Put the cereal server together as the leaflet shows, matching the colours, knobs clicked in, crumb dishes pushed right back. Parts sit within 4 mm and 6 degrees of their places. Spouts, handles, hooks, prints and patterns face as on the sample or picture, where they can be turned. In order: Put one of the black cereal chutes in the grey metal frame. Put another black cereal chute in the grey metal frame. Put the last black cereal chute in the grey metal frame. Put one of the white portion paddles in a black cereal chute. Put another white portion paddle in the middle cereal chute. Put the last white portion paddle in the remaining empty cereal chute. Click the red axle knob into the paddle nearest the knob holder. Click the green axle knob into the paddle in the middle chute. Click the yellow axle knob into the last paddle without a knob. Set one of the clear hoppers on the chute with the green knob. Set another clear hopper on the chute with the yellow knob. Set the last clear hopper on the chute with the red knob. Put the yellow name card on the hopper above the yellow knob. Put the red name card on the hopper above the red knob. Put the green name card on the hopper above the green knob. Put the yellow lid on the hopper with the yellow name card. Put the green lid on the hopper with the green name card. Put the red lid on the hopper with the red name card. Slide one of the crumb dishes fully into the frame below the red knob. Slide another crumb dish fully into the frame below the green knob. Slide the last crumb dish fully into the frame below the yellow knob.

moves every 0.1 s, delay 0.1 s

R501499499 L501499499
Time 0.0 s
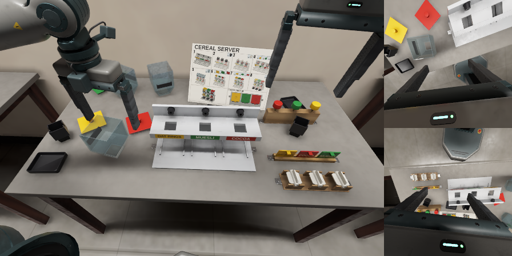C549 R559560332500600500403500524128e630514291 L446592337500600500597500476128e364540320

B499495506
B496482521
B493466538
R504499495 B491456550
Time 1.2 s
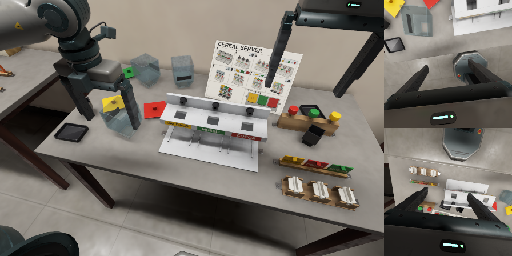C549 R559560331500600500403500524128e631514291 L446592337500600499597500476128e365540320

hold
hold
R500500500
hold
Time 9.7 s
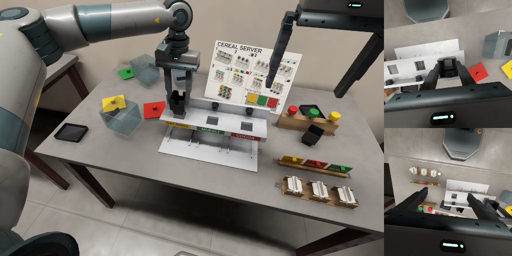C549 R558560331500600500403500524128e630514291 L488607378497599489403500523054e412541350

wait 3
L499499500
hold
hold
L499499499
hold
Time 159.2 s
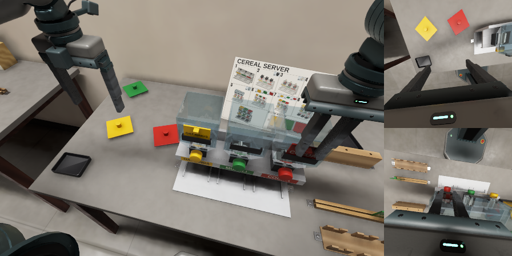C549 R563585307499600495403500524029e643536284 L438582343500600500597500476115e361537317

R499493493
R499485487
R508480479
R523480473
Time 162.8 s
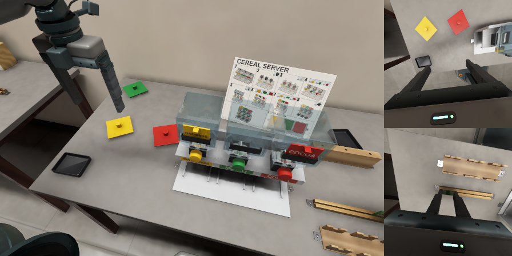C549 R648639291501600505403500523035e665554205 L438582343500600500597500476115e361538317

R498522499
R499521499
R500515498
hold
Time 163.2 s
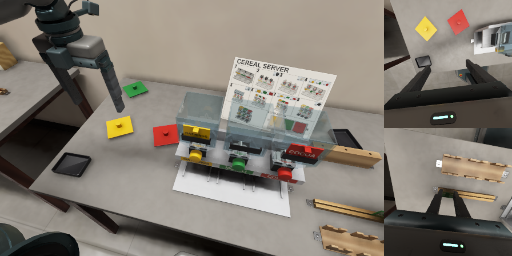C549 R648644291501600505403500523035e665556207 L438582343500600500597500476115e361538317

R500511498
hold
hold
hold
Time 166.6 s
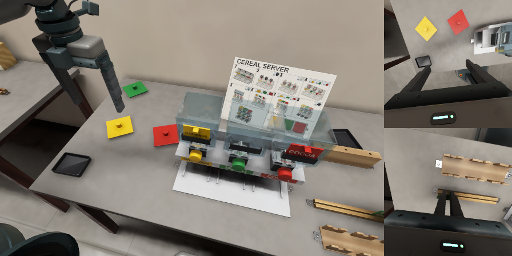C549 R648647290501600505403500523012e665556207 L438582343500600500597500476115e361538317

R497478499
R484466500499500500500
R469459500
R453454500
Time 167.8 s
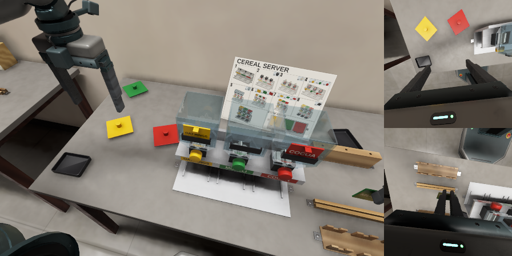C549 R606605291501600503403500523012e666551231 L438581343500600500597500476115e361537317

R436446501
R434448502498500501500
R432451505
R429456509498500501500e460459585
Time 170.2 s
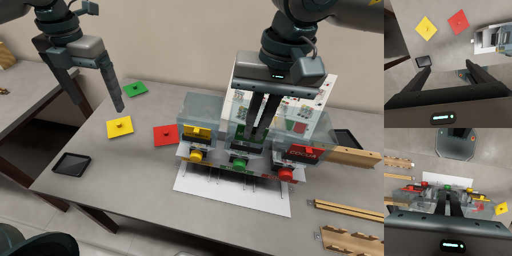C549 R533578314500600498403500523012e616525307 L438582343500600500597500476115e361537316

hold
R501502498499500500500
R500505497498500500500
R500507497
R500508498499500501500
R501508499
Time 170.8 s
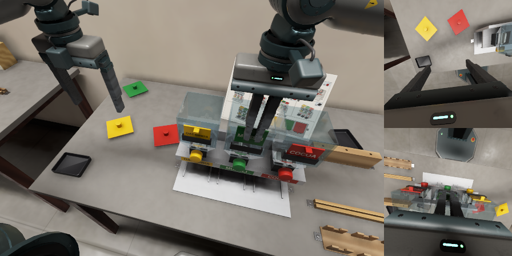C549 R533580314500600496403501523012e616526307 L438582343500600500597500476115e361537316

R501508499
R501508499
R501509499
R501510498
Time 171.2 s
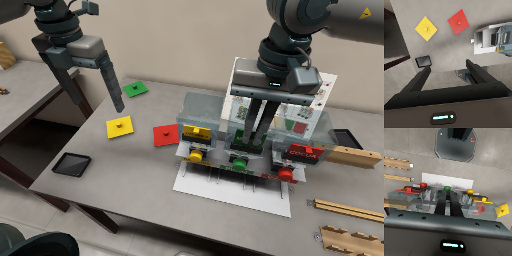C549 R533583314499600496403500523012e616529307 L438582343500600500597500476115e361537316

R501511498
hold
hold
hold
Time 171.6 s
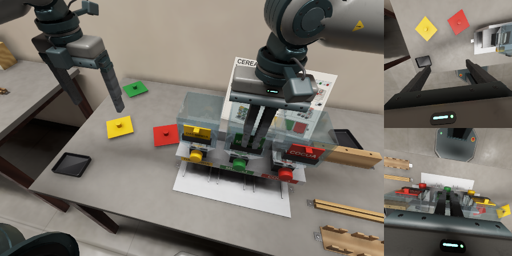C549 R533586314499600496403500523012e617531307 L438582343500600500597500476115e361537316

hold
hold
R500500499500500500517
hold
hold
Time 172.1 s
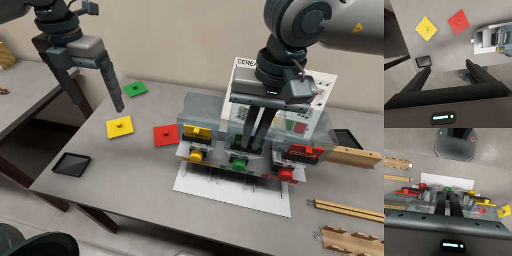C549 R533586314499600496403500523029e617531308 L438582343500600500597500476115e361537316

hold
R501498497 L500500500
R500490493 L498507505
R501481486 L494517513500499500500
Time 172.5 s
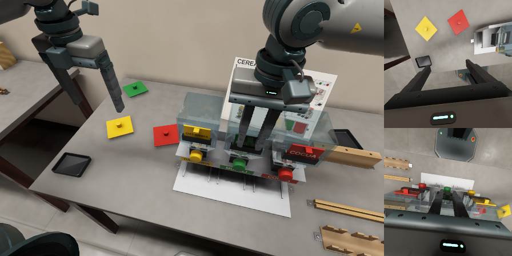C549 R533586314499600496403500523029e617531308 L438582343500600500597500476115e361538316

R510476477 L490531524
R523476469e522482479 L486542533500498500500
R541481465e539488467 L484551539500498500500
R556488464e551497456 L482555543501497500460
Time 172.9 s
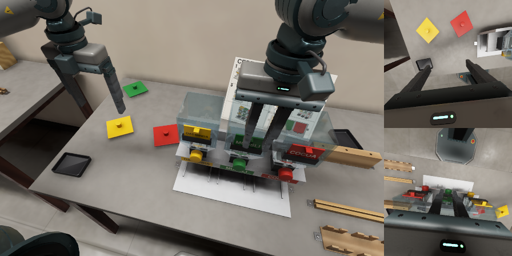C549 R536579307499600496403500523029e623525302 L435592351500600499597500478115e360543316

R567497468501500500500e560510447 L481557545501497500460
R572505474e562519440 L480558545501498500460
R574514482501500499500 L480558546501498500475
R574521490 L480558546
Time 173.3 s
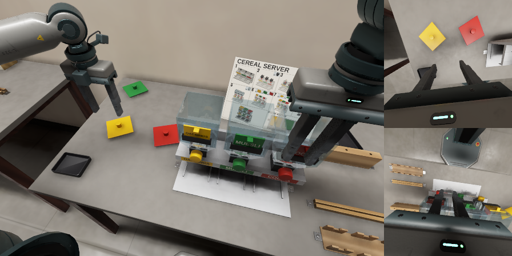C549 R554578298498600498403499523029e637527289 L429608364500600499598499480067e360549316

R572527498 L480558546502498501500
R571532505501500499500e541538435 L480558546502498501500e514518515
R569535509e534534436 L481555544502497501500e516517516
R569536510 L483551540
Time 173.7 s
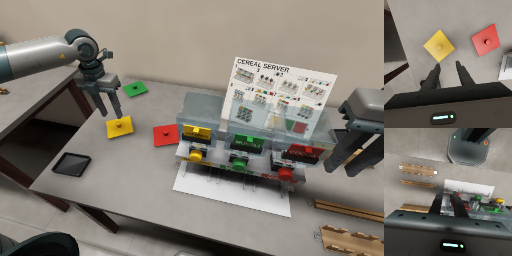C549 R579587298499600498403499523029e657541262 L422629380500600499598500483051e363556320

R565535510501500498500 L487541530
R560532509 L492532519501499500500
R549525506 L496519509
R537517503
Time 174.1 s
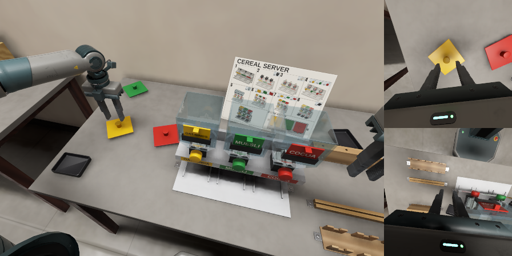C549 R600598301499600499403500523029e663549245 L418643390500600499599500484051e367560324

R522509501 L500502501
hold
hold
R500500500501501500500
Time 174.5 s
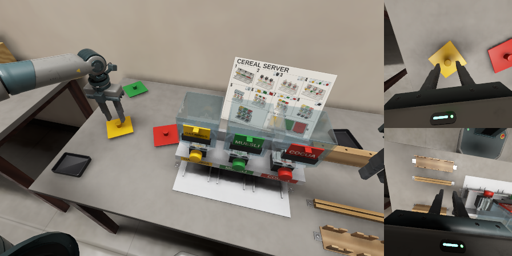C549 R607601302500600499403500523029e664551241 L417644391500600500599500484051e367561324

hold
hold
hold
hold
hold
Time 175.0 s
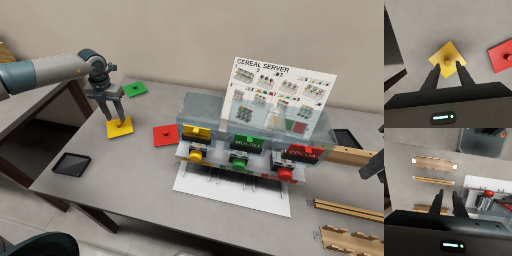C549 R607602302500600500403500524029e664551241 L418644391500600500599500484051e367561324

hold
R499499499
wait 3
L499510499
L499520499
L499527499
L499526500
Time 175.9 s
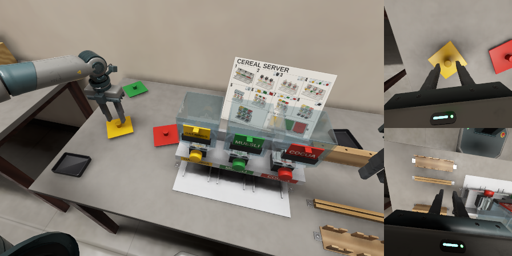C549 R607601302500600500403500524029e664551241 L417648391500600500599500485051e368563324

L499518500
hold
hold
hold
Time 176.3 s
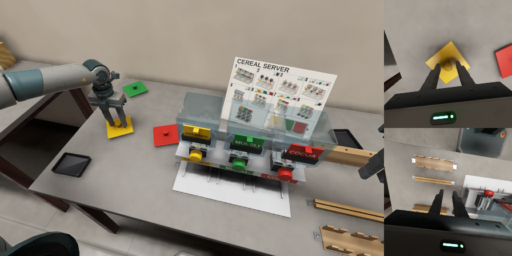C549 R607601302500600500403500524029e664551241 L417654391500600500599500485051e368565324

hold
L500499499500500500460
L500499499500500500460
L500499499500500500461
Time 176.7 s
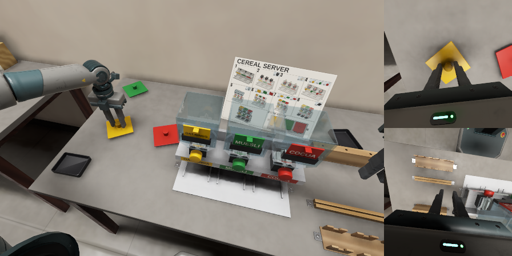C549 R607601302500600500403500524029e664551241 L417654391500600500599500485025e368565324

hold
L501497498
L502487497501501500500
L506474495501502500500
L515457490500504500500
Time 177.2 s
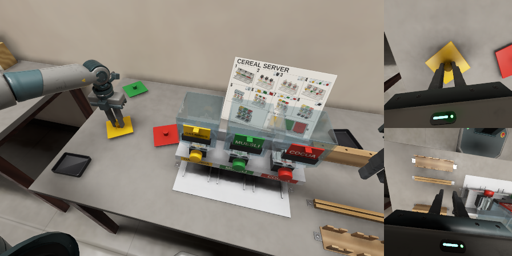C549 R607601302500600500403500524029e664551241 L418653390500600500599500484024e367564324

L526444483500506500500
L534435477500508500500e501475504
L538430474500509500500
L540428473499510500500
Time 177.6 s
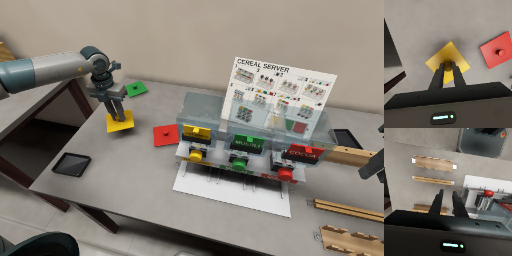C549 R607601302500600500403500524029e664551241 L426635386500600501597500477024e367556324

L540427472499510500500
L541427472499510500500
L541426472499510500500
L541426472499510500500
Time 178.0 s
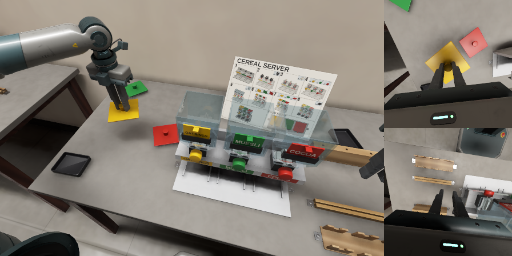C549 R607601302500600500403500524029e664550241 L438612377500600501594500467024e370548327

L541427472499510500500e524467518
L544429471499511500500e529465520
L547432469499511500500e534463521
L552438467499511500500e539460521
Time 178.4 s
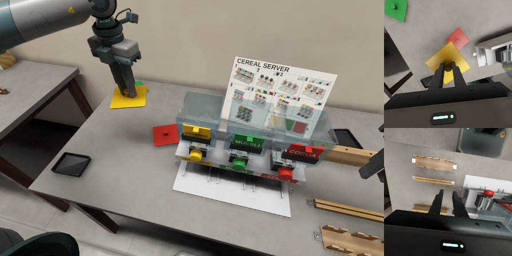C549 R607601302500600500403500524029e664551241 L452589369500600500590500456024e378538333

L557444464499511500500e543454519
L562453462499511500500e549455519
L566462460499512500500e554461520
L570473459499512500500e560469521
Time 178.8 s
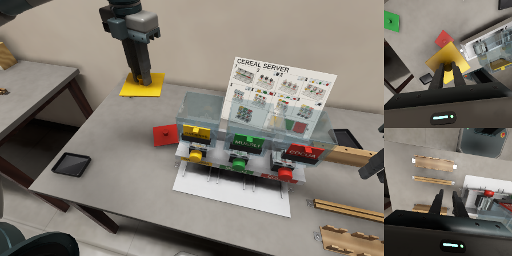C549 R607601302500600500403500524029e664551241 L468573359500600500585500447024e388527338

L572482459500511500500e565476521
L572492460500510499500e566482519
L567499463500509499500e564487516
L552507470499507499500e551494512
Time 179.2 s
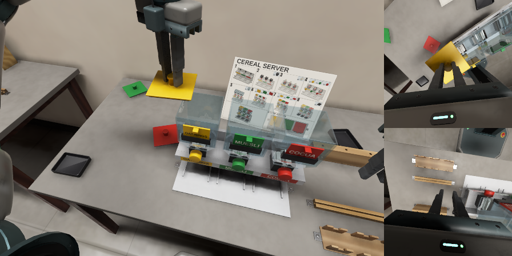C549 R607602302500600500403500524029e664551241 L494566345499600500577501436024e414516346

L535511479499505499500
L518510488
hold
hold
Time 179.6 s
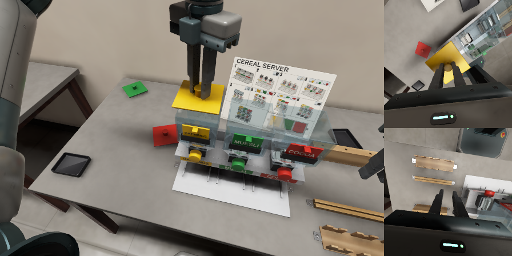C549 R607601302500600500403500524029e663551241 L505569339499600499573500432024e422516348

hold
hold
hold
hold
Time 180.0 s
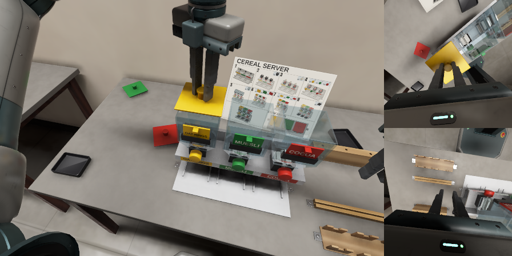C549 R607601302500600500403500524029e664551241 L506570338500600499573500432024e422516348

L498499500
L497499500
hold
hold
hold
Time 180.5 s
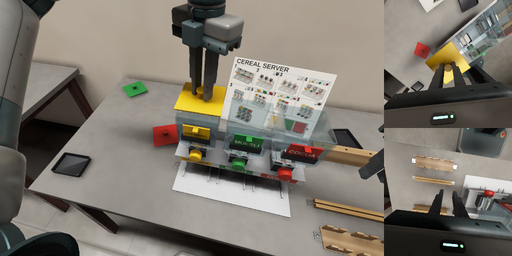C549 R607601302500600500403500524029e664551241 L505570339500600499573500432024e422516348

hold
L498505499501500500500
L498510498
L498513498
L498512499
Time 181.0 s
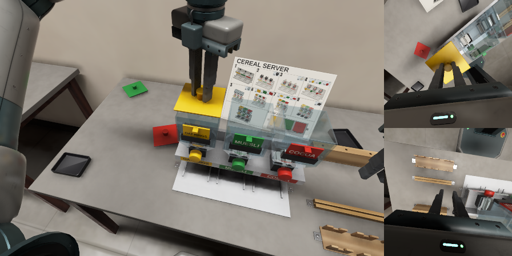C549 R607601302500600500403500524029e664551241 L505572338500600500573500432024e422517348

L499510499
L499509499
L499506499
hold
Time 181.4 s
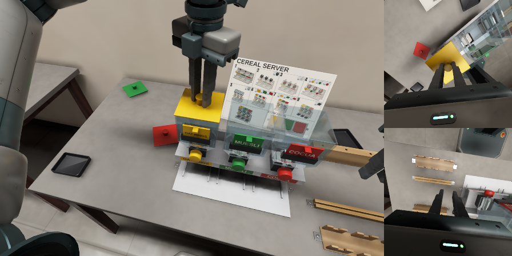C549 R607601302500600500403500524029e664551241 L505575338500600500573500432024e422519349

hold
hold
hold
hold
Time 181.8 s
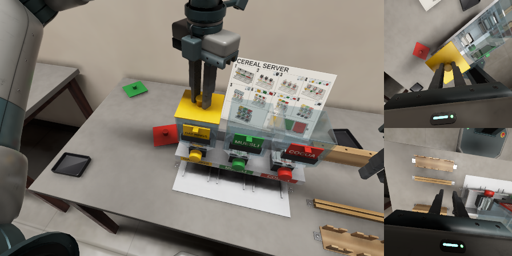C549 R607601302500600500403500524029e664551241 L505576338500600500573500432024e422519349

hold
L499501499501501500518
hold
hold
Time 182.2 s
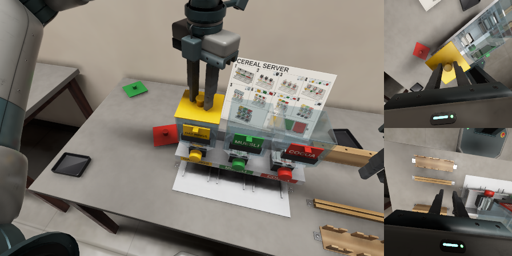C549 R607601302500600500403500524029e664551241 L505576338500600500573500431042e422519349

L499499499500500500500
L498494499
L498483499
L495473503501499500500
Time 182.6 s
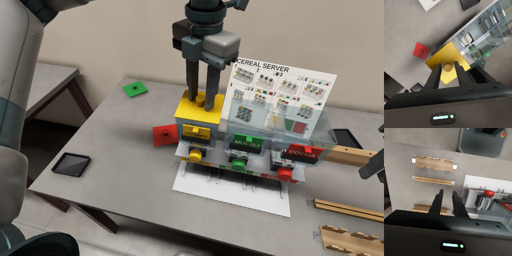C549 R607601302500600500403500524029e664551241 L505575338500600500573500431042e422519349

L487467513502497500500
L475469526503495500500e480488491
L462479542505492500500e466496490
L451491555507490500508e458504489
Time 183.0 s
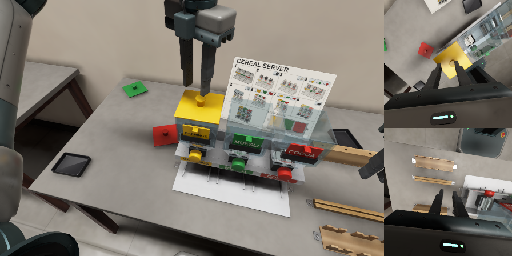C549 R607602302500600500403500524029e663551241 L501566343499600502575502434042e419515347

L446502562509489500500e455511489
L445509565510488500500e456515489
L446515566510488500500
L448521566510487499500
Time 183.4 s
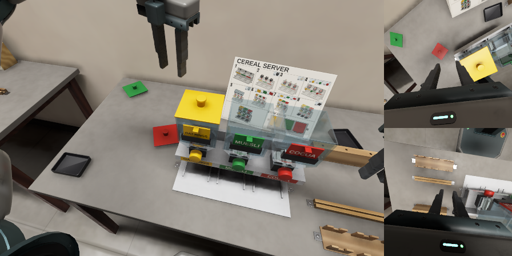C549 R607601302500600500403500524029e664551241 L483567366499599512583508445050e402519342

L450527565510488499500
L453533564510488499500
L456539563510488499500
L458543562510488498500
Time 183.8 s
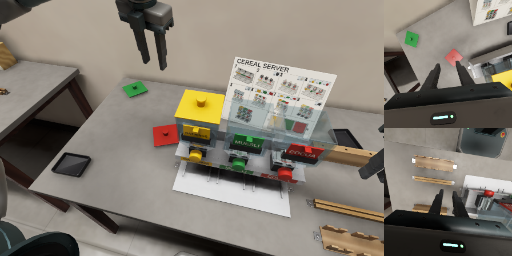C549 R607601302500600500403500524029e664551241 L468577387498598522590511458050e392528340

L460547561510488498500
L462549560510489497500e486528497
L463550559510489497500
L464550558510489497500
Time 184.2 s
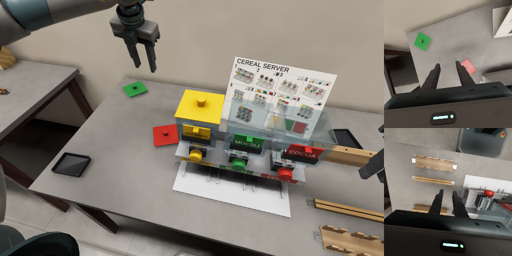C549 R607601302500600500403500524029e664551241 L455592406497595531595512471050e386537339

L464550558510489497500
L464551559510490496500
L464551559511490496500
L464550559511490496500
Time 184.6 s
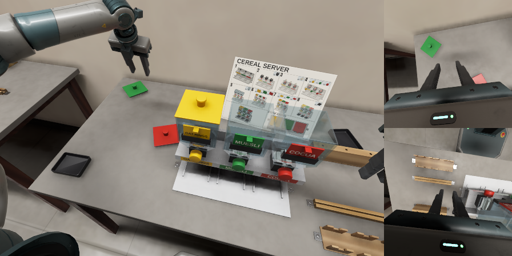C549 R607601302500600500403500524029e664551241 L443609425497592539598510484050e385546339

L464550559510490496500
L465550559510490495500
L465550559510490495500
L465549557511490495500
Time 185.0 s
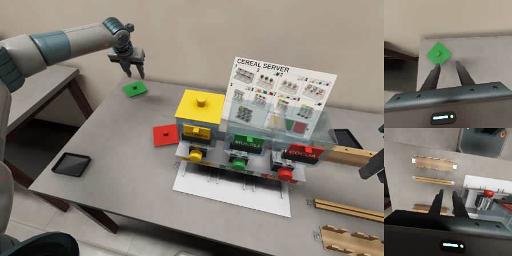C549 R607601302500600500403500524029e664551241 L433623442496588547600507495050e387553340

L467547555510490495500
L471543548509492495500
L479536536507494496500
L487527522505496498500
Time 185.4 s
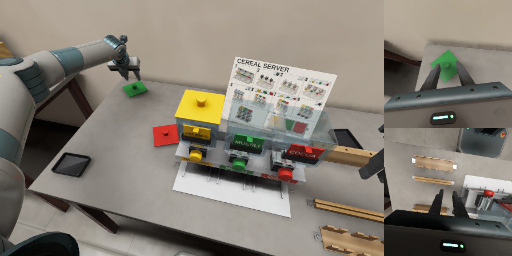C549 R607601302500600500403500524029e664551241 L421640461496584555600501506050e397566344

L495515511
hold
hold
hold
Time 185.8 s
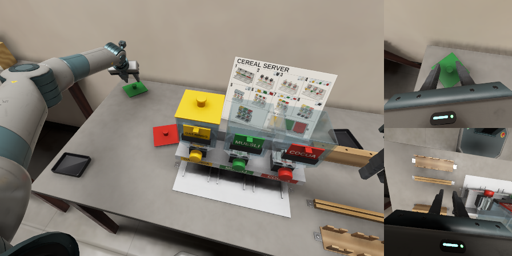C549 R607601302500600500403500524029e664551241 L420643464495582557600500508050e400569345

L501500499
hold
L501505499
L502512499501501500500
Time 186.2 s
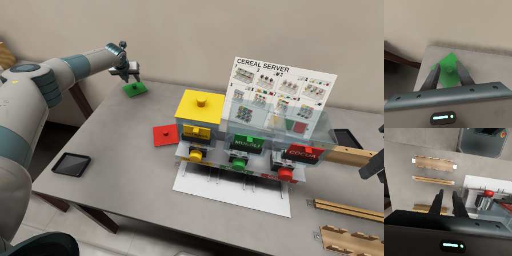C549 R607601302500600500403500524029e664551241 L420644464495582557600500508050e400569345

L502518499
L501521499
L500519499
L500517499
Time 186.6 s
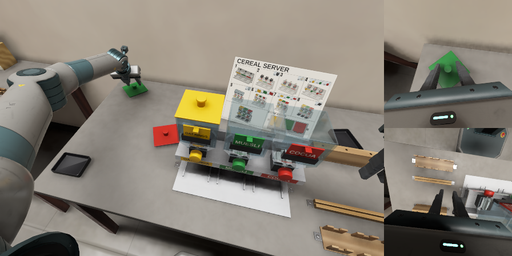C549 R607601302500600500403500524029e664551241 L421650464496582557600500507050e402573345

L500511499
hold
hold
L500501498
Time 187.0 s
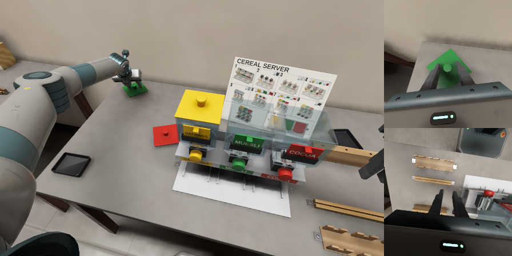C549 R607601302500600500403500524029e664551241 L421653464496582558600500507050e403574346

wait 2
L500501498500500500460
L500501498500500500460
L500501498500500500460
L499501498500500500490
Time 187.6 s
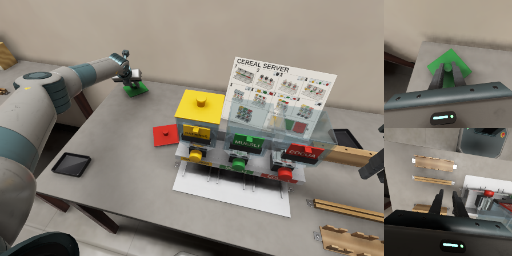C549 R607601302500600500403500524029e664551241 L421653464496581558600500507024e403574346

L500497497500500500490
L502488495500500500490
L509476489499502500500
L521463477499504500500
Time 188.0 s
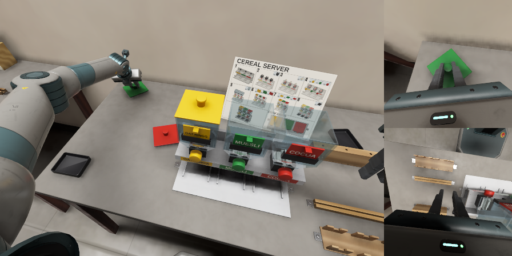C549 R607601302500600500403500524029e664551241 L421652463496582558600500507024e402574345

L532455464499507500500
L540452455498509500500
L544450451498510500500
L546449449498510500500
